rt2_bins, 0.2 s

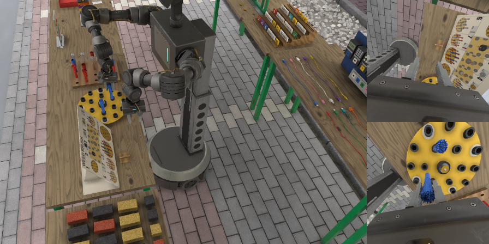R 442 -97 995, 0 -1 -100, 91 -42 0, 26. L 420 320 1123, 0 0 -100, 98 -19 0, 42. Base. Camera 703 1362 2343, -31 -58 -75, -90 43 4

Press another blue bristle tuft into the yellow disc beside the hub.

0 128 136 110 128 128 128 226 128 128 128 128 128 128 158 128 128 128
